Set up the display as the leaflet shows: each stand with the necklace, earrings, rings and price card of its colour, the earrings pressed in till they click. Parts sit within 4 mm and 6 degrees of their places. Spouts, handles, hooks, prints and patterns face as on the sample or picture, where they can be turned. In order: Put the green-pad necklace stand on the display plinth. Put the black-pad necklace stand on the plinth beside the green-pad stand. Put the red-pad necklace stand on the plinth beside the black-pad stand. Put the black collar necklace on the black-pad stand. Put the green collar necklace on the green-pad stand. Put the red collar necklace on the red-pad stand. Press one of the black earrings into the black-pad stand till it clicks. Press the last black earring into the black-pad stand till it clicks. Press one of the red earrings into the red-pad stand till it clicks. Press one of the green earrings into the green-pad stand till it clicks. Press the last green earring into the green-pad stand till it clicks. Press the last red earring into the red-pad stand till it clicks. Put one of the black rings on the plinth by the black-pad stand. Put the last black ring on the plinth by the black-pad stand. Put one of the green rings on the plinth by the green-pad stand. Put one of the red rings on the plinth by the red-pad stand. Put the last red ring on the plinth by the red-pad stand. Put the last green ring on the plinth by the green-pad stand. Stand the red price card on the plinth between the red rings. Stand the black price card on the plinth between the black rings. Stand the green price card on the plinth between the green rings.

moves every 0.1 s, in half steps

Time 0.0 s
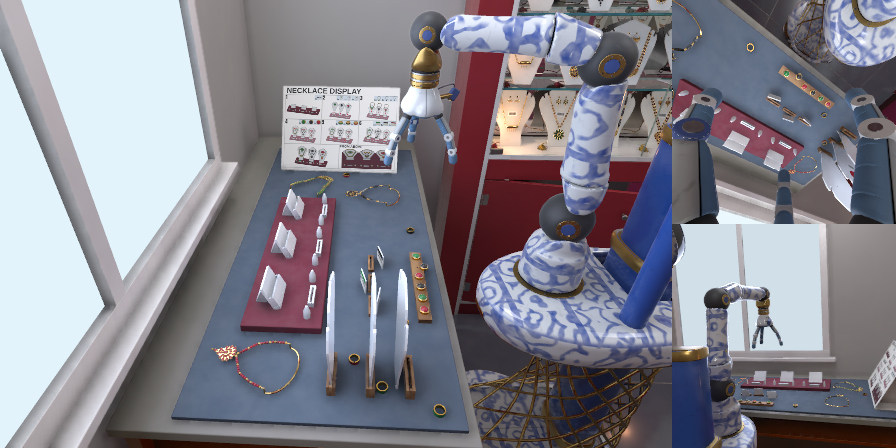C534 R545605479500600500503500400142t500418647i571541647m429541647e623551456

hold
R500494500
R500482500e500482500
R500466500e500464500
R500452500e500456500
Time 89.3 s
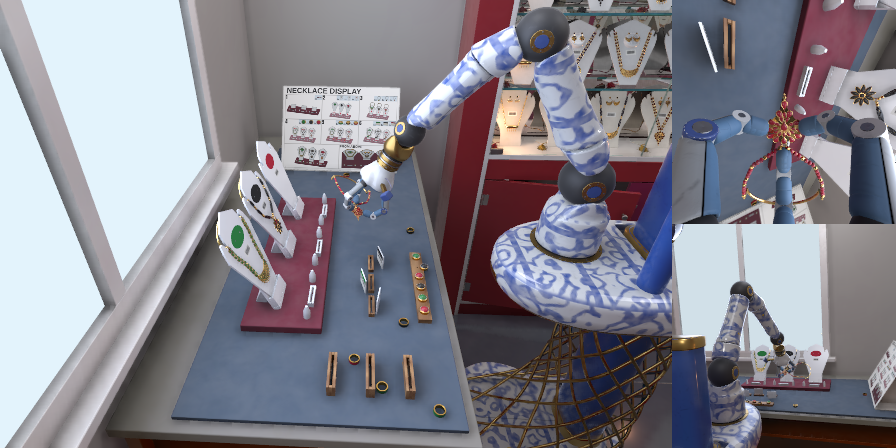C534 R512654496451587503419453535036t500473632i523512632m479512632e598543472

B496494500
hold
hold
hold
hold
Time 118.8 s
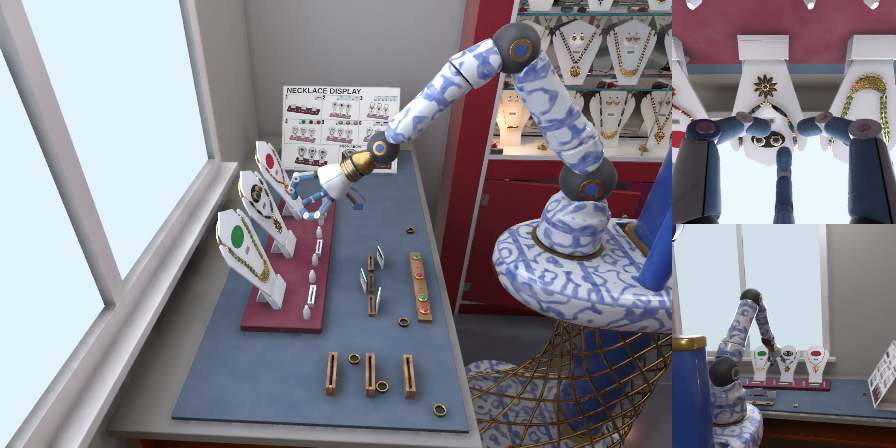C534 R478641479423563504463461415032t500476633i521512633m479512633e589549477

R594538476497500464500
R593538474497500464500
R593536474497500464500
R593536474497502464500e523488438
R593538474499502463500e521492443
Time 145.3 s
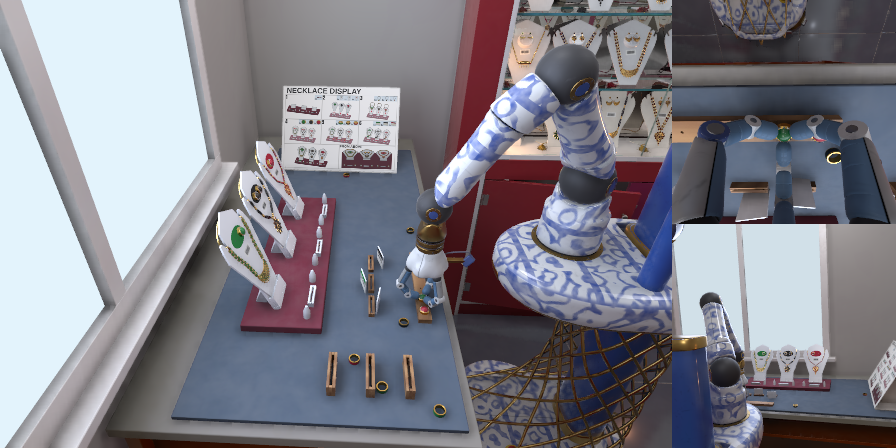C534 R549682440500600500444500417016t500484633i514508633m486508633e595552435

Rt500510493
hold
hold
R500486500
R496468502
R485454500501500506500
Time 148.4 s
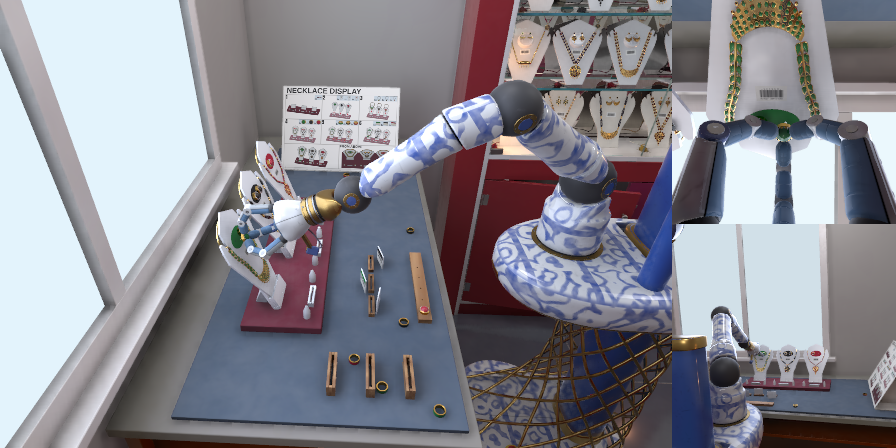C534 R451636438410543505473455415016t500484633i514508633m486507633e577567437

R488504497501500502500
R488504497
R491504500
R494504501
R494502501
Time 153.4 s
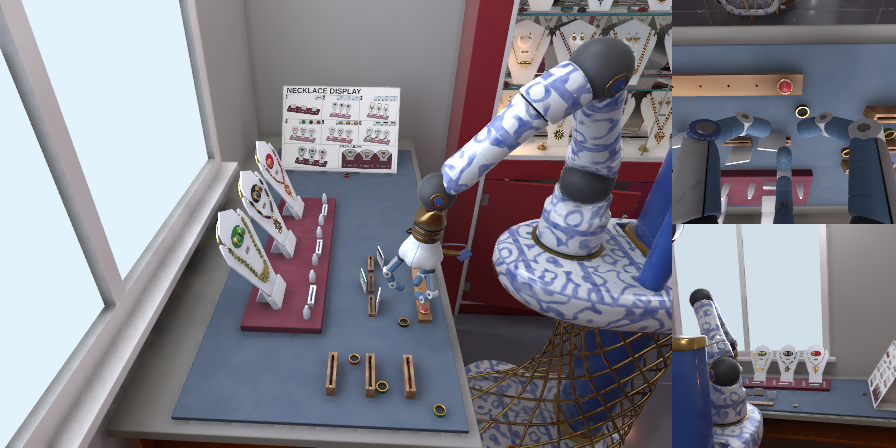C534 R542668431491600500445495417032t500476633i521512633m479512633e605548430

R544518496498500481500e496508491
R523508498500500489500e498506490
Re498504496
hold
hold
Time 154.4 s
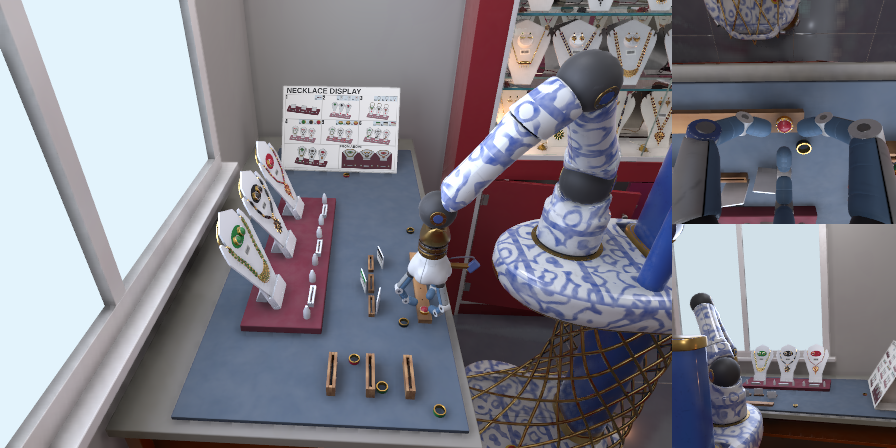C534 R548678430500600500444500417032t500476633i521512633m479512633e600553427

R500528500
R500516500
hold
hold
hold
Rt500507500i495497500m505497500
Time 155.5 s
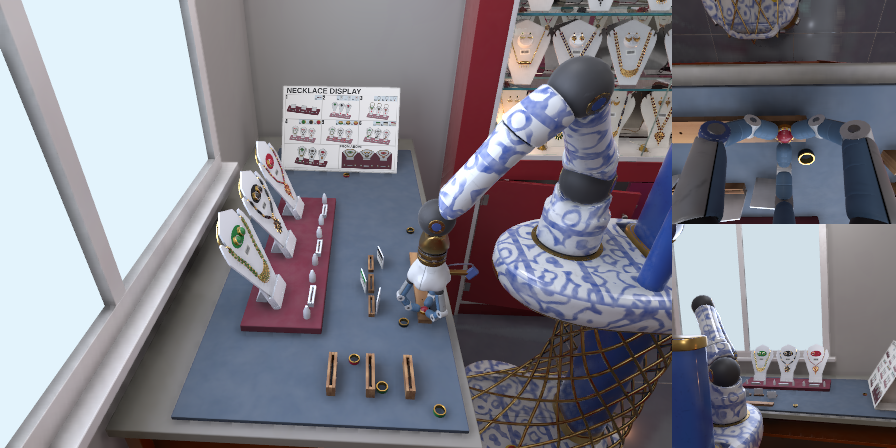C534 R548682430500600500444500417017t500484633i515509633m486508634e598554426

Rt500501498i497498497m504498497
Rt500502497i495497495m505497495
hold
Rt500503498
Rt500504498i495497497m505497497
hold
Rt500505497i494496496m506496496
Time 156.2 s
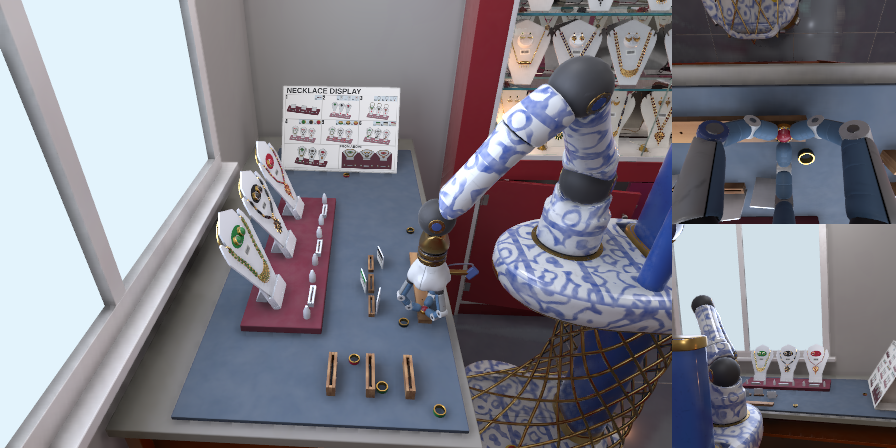C534 R548682430500600500444500417016t500484632i514508632m487508632e598554426

R500492500
R500478500t500506496i492495495m508495495
R496464506501500502500
R486452517500500504500t500507496i491495494m509495494
R470452537500500511500t500508495i490494493m510494493
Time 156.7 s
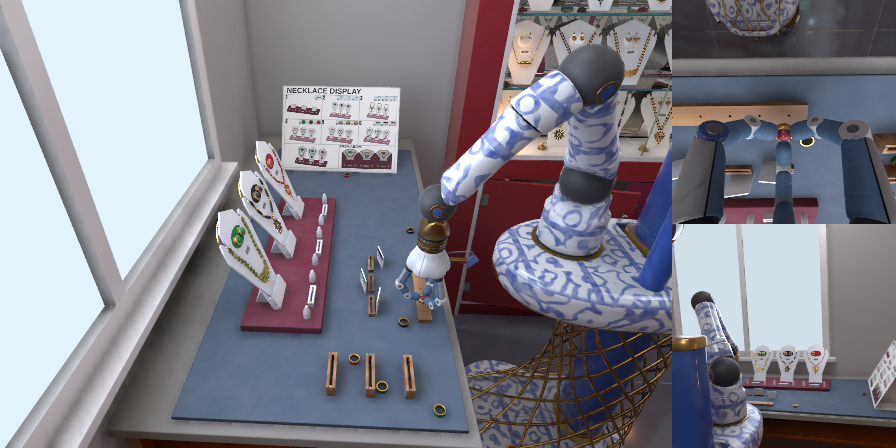C534 R546674433497600500445498417016t500484632i514508632m487507632e602551429

R450462561502500519500
R440472577503500523500t500509494i489494492m511494492e494488531
R436474583502500523500i488493491m512493491e489490535
R435472581502500523500e486490543
R437472580502500525500e486490548
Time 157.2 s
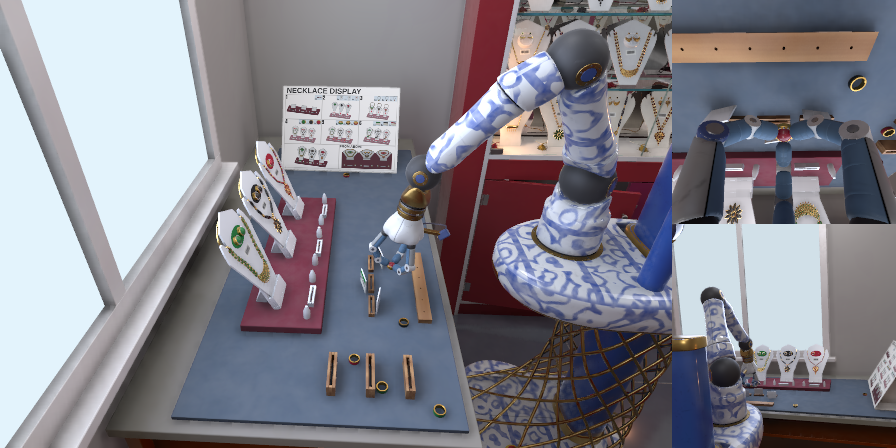C534 R531666451479598501446489417016t500484632i514508632m487507632e600547439

R437472580502500525500
R438474582502500525500
R436474583502502525500
R435472581502500525500
R437472580502500525500
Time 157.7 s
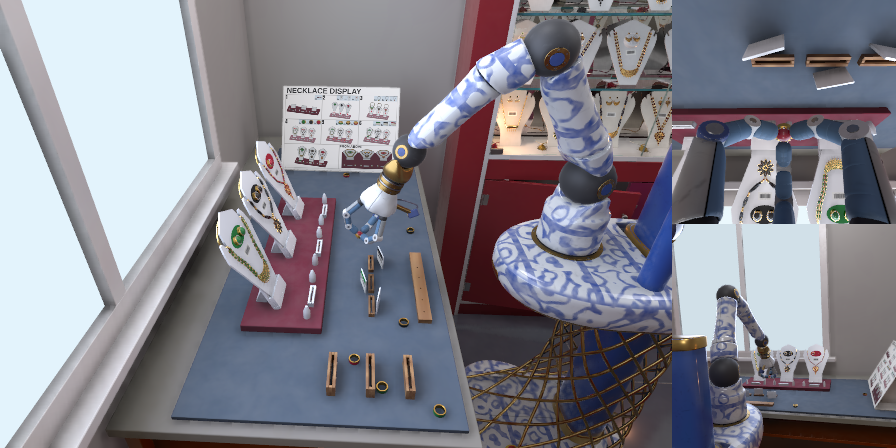C534 R511658475456590502450478416016t500484632i514508632m487507632e595545455

R437472580502500525500
R437472580502500525500
R436474578502500523500
R434474579500498524500
R434474577501498526500e497522606
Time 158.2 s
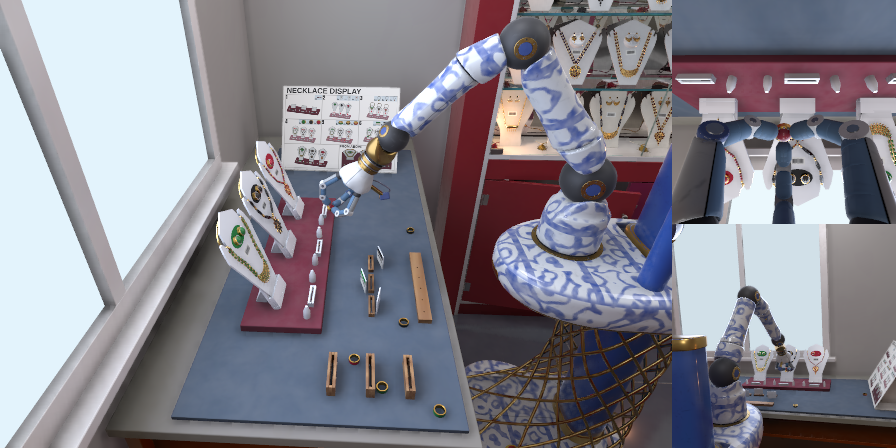C534 R493651497437578504456469416016t500484633i514508632m487507632e592548477

R434472579501500526500e502530613
R434472577502500525500e507540624
R433470580502498525500
R431470581501498526500
R430470579501500526500
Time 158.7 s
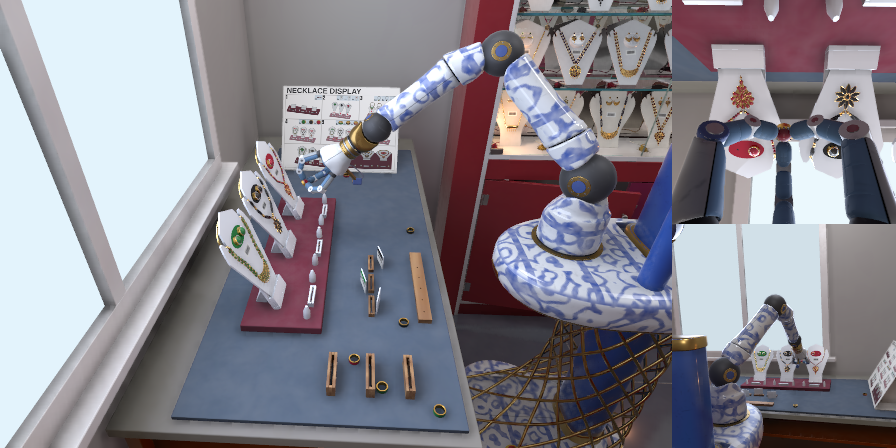C534 R475644519422562505464461415016t500484633i514508632m487507632e592558505

R431470581501500526500
R432472578501498526500
R435474575501498526500
R444480562501500522500
R458486545501500517500
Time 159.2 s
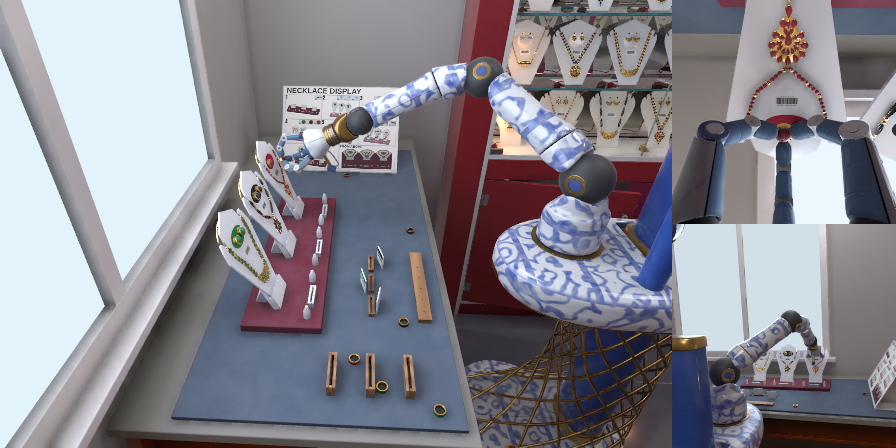C534 R459636539411545505472456415016t500484633i514508632m487507632e590575521

R474492525500500511500
hold
hold
R498498496
hold
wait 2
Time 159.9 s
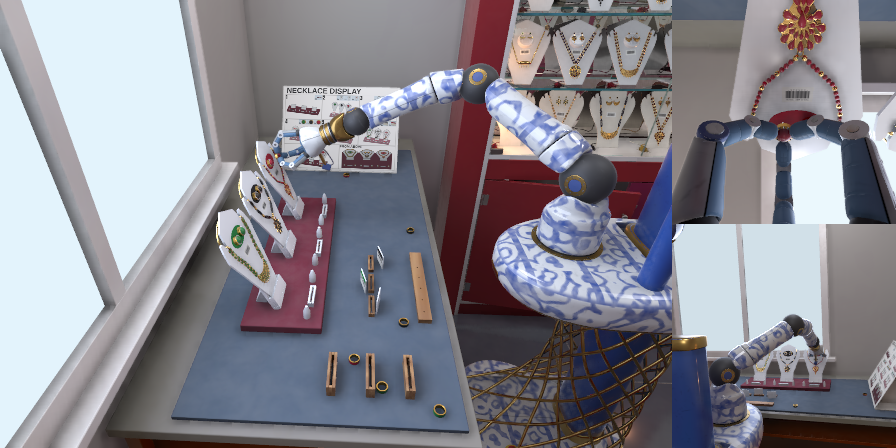C534 R457636541410542505474455415016t500484633i514508632m487507632e589580523

hold
hold
R499498498
Rt500510493i488492491m512492491
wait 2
R495502502
R487502506
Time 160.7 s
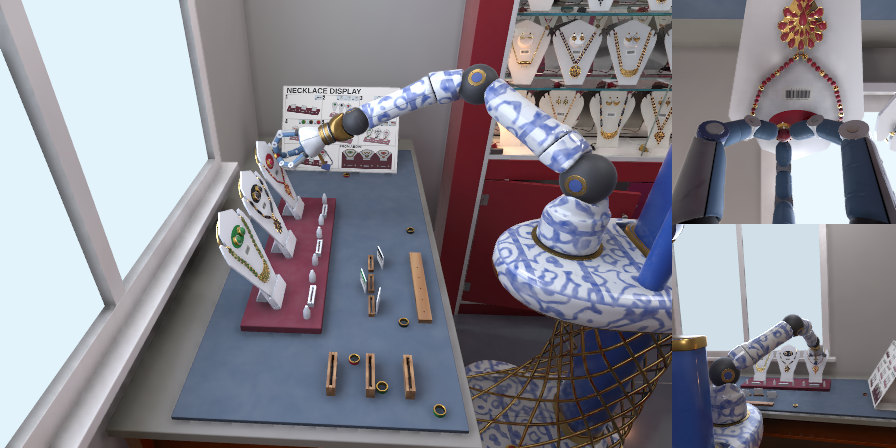C534 R456636541410542505474455415016t500484633i514508632m487507632e588580522

R486502504
R493502503
R494502501
R495504502
R496502500
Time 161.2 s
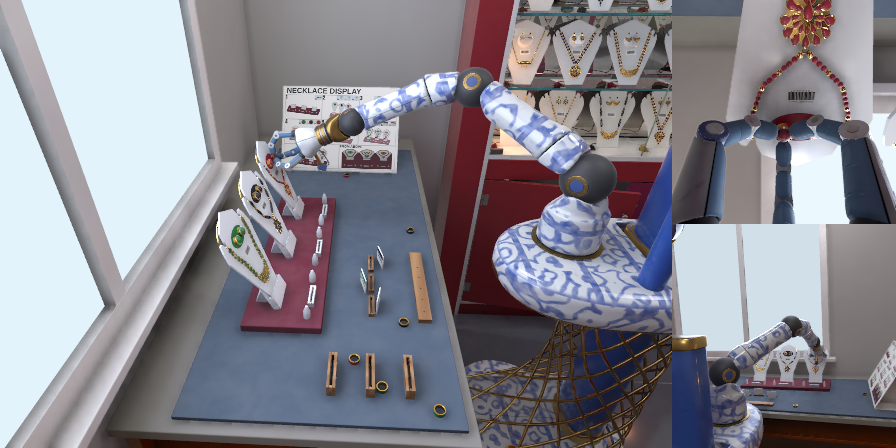C534 R453637542410542505474455415016t500484633i514508632m487507632e585581520

hold
hold
R500500500
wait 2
R497502499
R494502501
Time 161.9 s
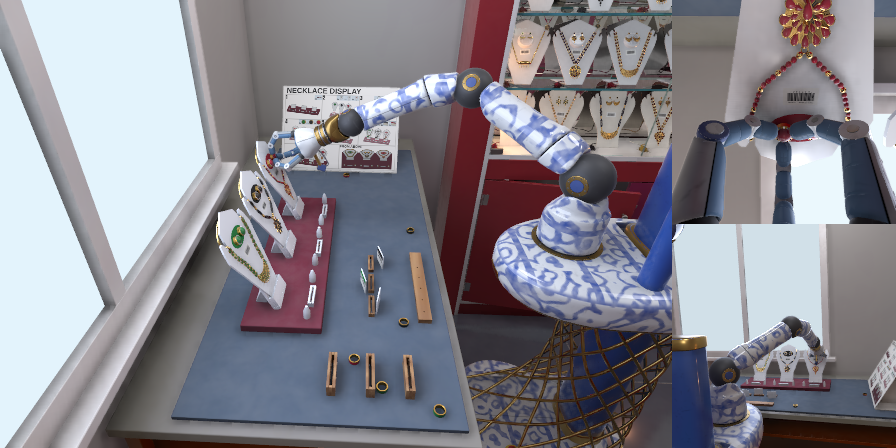C534 R453637542410542505474455415016t500484633i514508632m487507632e584582520

R492504501
R492502501
hold
hold
R500498500
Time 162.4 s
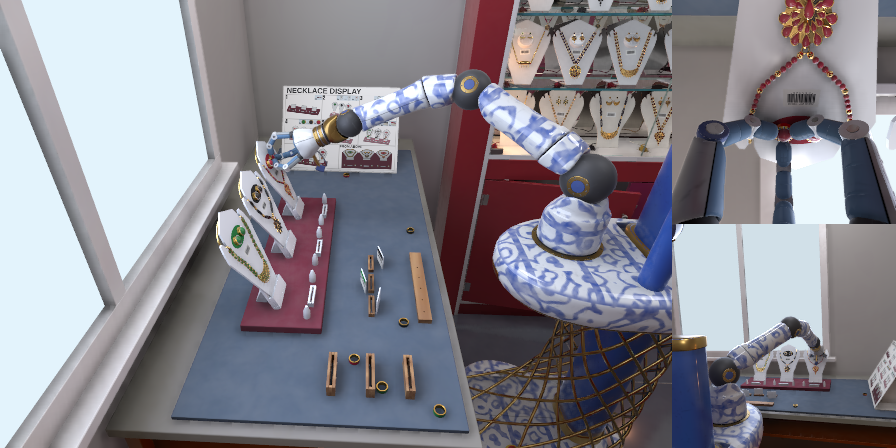C534 R452637542410543505474455415016t500484632i514508632m487507632e583582519

R504496500
R504496500
hold
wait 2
R500500500t500505497i494496496m506496496
Rt500500501i499500500m501500500
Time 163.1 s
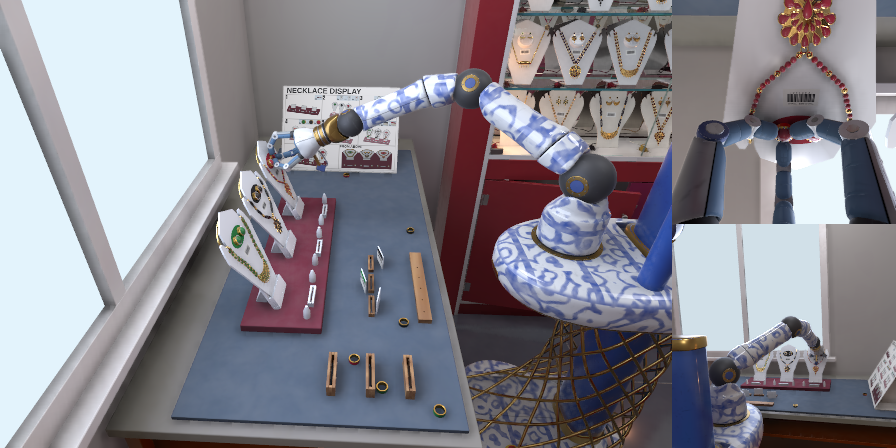C534 R453637542410542505474455415016t500484633i514508632m487507632e584582519

Rt500499500i501500500m499500500
Rt500498500i502501500m498501500
R500500500t500497500i503502500m497502500
Rt500495500i504503500m495503500
Rt500497500
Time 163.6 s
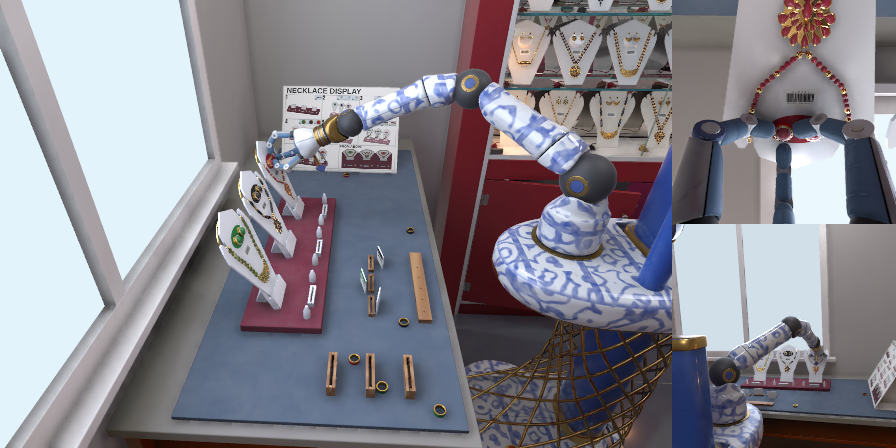C534 R452637542410542505474455415024t500479633i518510632m483509632e584582519

hold
R511494500t500499500i501501500m498501500
R531486497i501501500m499501500
R556486493496502495500t500499500
R576498488489506485500
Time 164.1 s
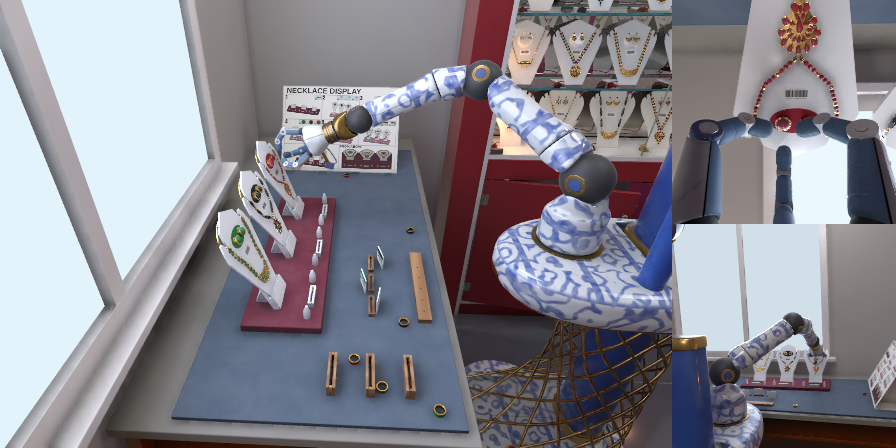C534 R461635541411545506471454416029t500478633i519511633m481511633e590578523

R587518479483510477500
R592532475481514471500e520418441
R594538476479518468500e504420420
R596540475481522467500
R595540473481524467500
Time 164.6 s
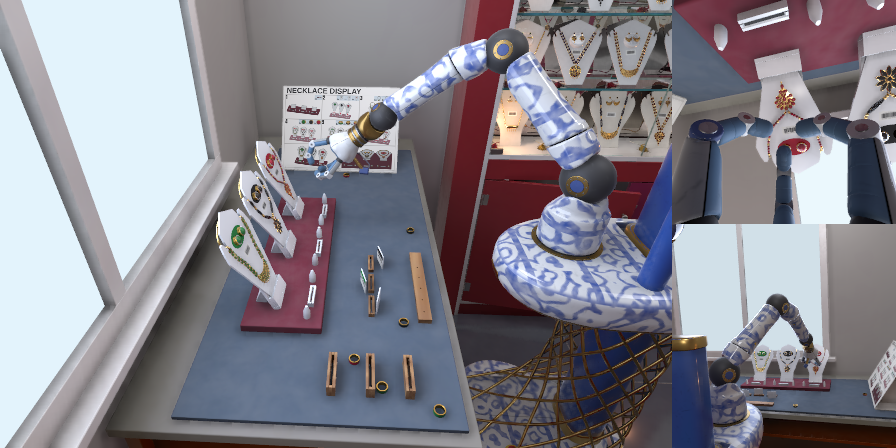C534 R486645534427567509447451431029t500478633i520511633m481511633e596558509

R594540476483524466500
R594538476483524466500
R593538474483524466500
R593540474483524466500
R592540475483524466500
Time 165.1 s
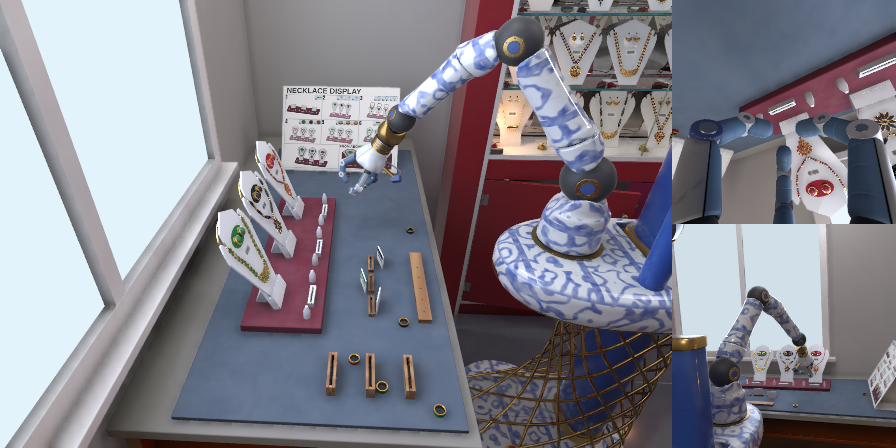C534 R511656527451587510422461452029t500478633i520511633m481511633e594549488

R592540475483524466500
R592542475483522466500
R592542475485522465500
R592542475485524465500e481506467
R590540476485524467500e478510470
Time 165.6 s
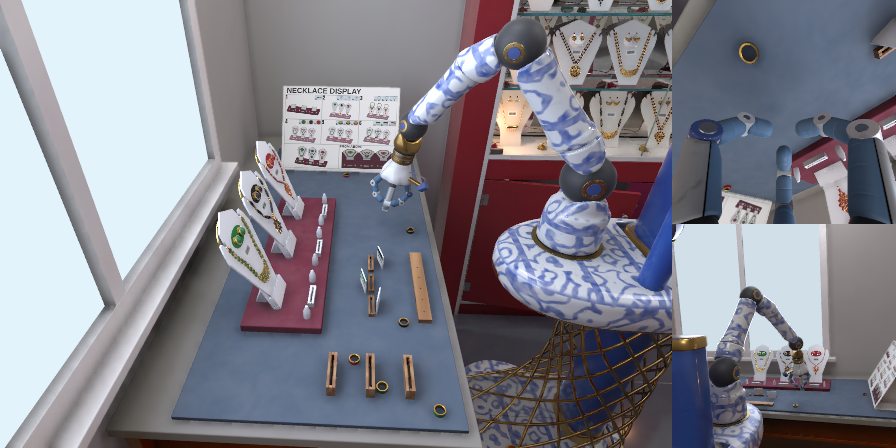C534 R537668521480598503405482474029t500478633i520511633m481511633e591548479

R585540475490524467500e478512475
R572534479493522470500e479512481
R553524486495516478500e482512484
R532514493496510486500e486508489
R514504496499504494500e493504494
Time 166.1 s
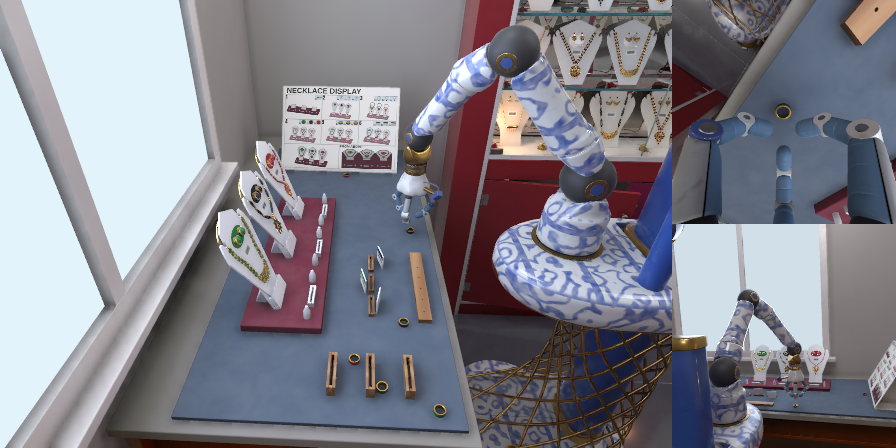C534 R552674517499600500401499489029t500478633i520511633m481511633e587551475

hold
R500500500
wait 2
R501516497
R504532494
R504538494
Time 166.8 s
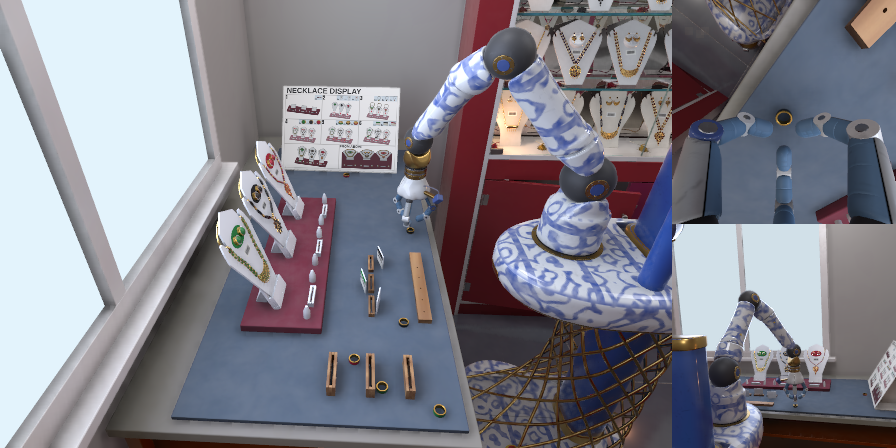C534 R552678516500600500401500489029t500478633i520511633m481511633e585552475

R505536496
R501532497
R502526499
R500516500
hold
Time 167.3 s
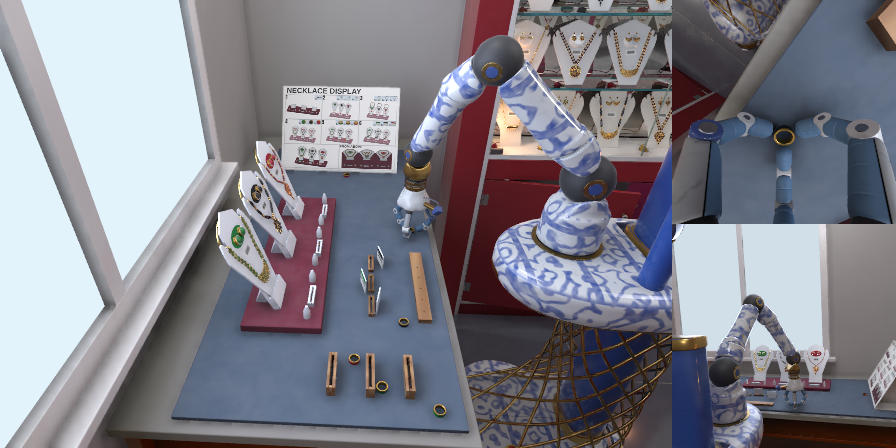C534 R553686515500600500401500489029t500478633i520511633m481511633e581556478

hold
hold
Rt500505500i496498500m504498500
hold
Rt500505500i496498500m504497500
Rt500504500i496497500m504497500
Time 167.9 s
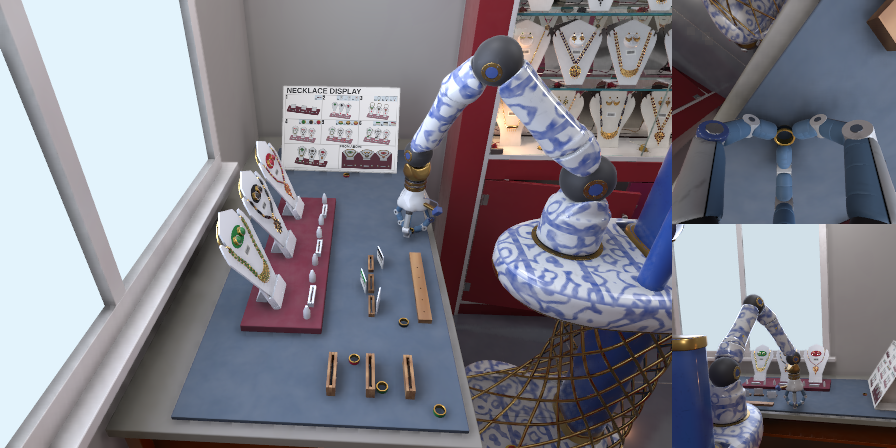C534 R553686515500600500401500489020t500483633i516509633m484509633e581556478

Rt500499500i498499500m501500500
Rt500501498i497498497m503498497
Rt500504496i494496495m507496495
Rt500506496i492495494m509495494
Ri492496495
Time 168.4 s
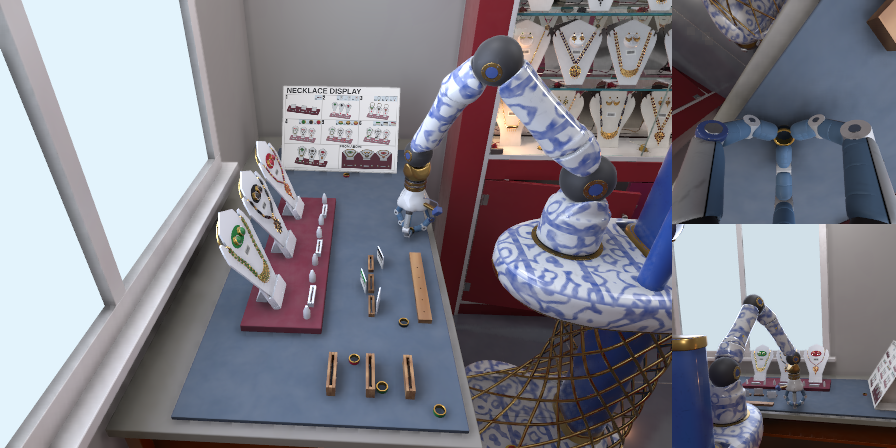C534 R553686515500600500401500489017t500483632i515508632m486508632e581556478

hold
Rm507496496
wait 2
R500486500
R498470501
R493454499
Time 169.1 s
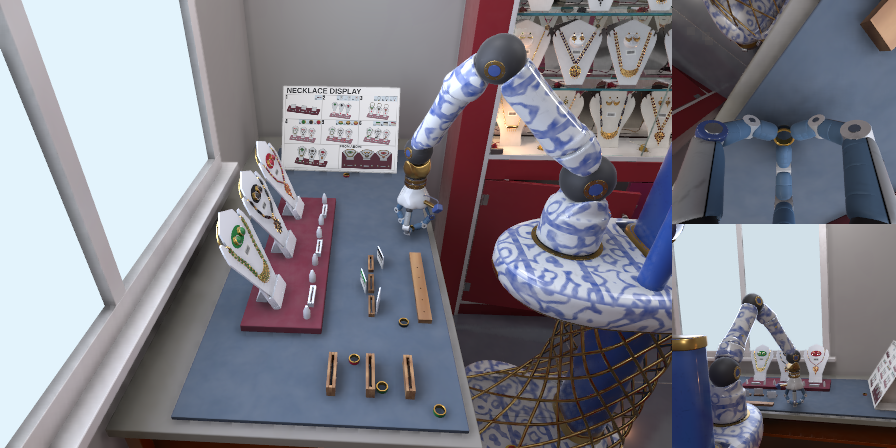C534 R553683515500600500401500489017t500483632i515508632m486508632e583554477

R481444497500502500500
R455442492500508500500
R431442487499512498500
R415448485499512498500
R410456485500514500500e474522472
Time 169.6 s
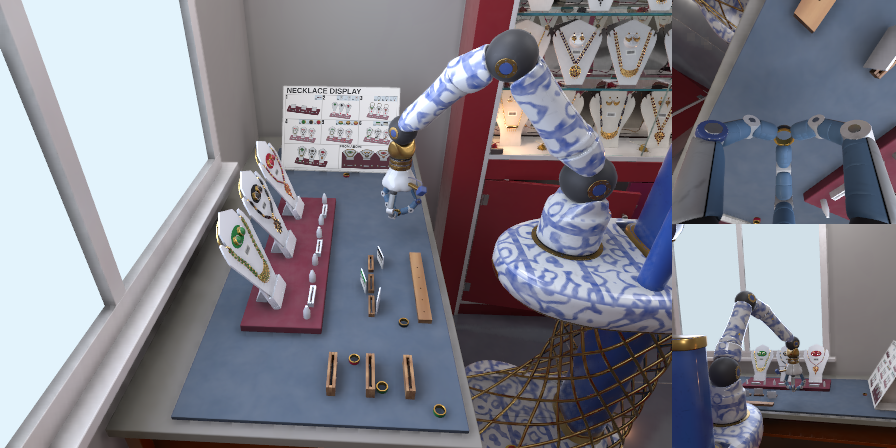C534 R539668513500600500400500496017t500483632i515508632m486508632e584552470

R405468483500514500500
R401480483501514502500
R399494483501516502500
R401502483501516502500
R401512483499514503500
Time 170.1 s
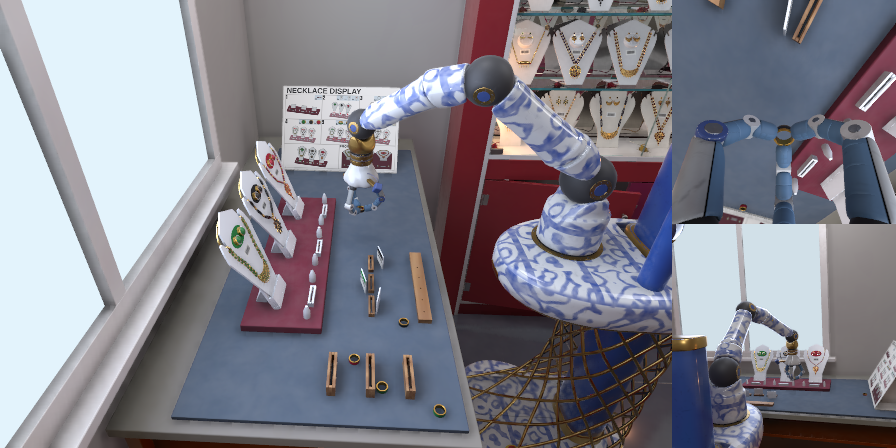C534 R513663508501600500401501511017t500483632i515508632m486508632e573564466

R401518483499514503500
R406524485501514502500
R416526487501514502500
R435522491499510503500
R456516493499506503500
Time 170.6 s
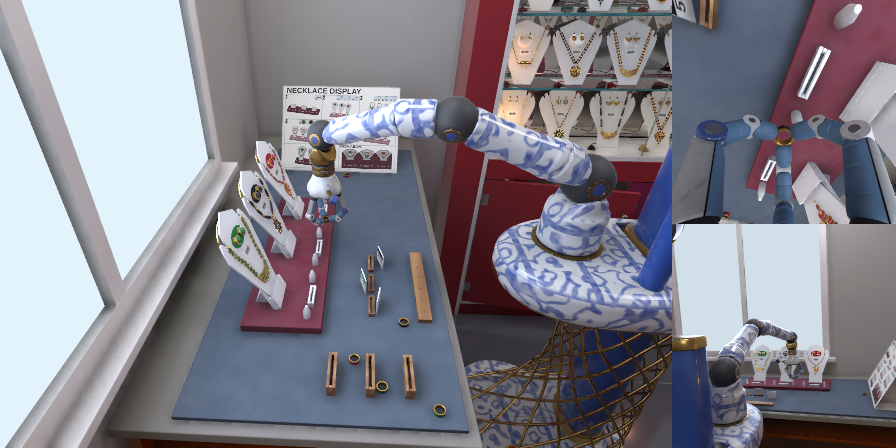C534 R490669503501600500403501522017t500483632i515508632m486508632e561585470

R479510496
hold
R501500502499500503500
hold
hold
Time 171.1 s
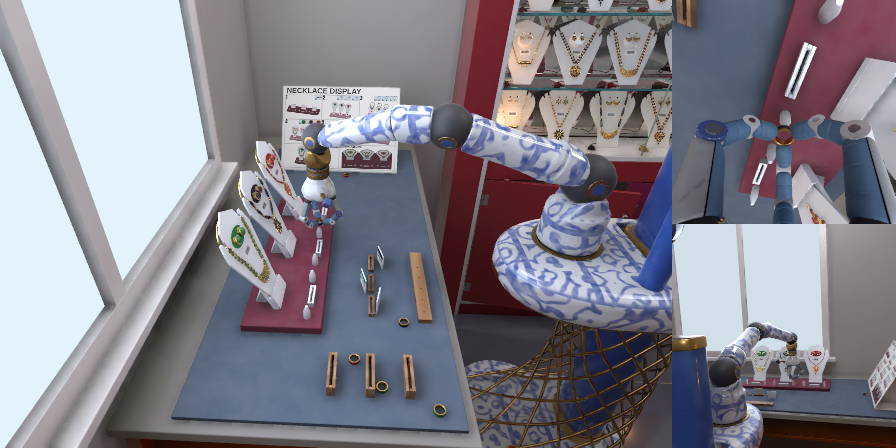C534 R487670503500600500403500524017t500483632i515508632m486508632e560588472

hold
hold
R498498501
R499498503
hold
Ri493495495
